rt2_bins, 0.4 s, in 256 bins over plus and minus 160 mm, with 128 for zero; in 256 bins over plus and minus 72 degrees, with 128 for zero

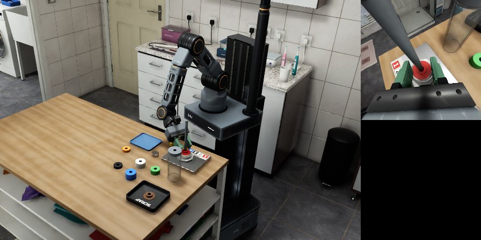R 439 222 76, 9 86 -50, 99 -11 -1, 42. Base. Camera 1338 1299 1001, -55 -68 -49, -79 62 3

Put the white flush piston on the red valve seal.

0 160 96 131 128 128 121 117 128 128 128
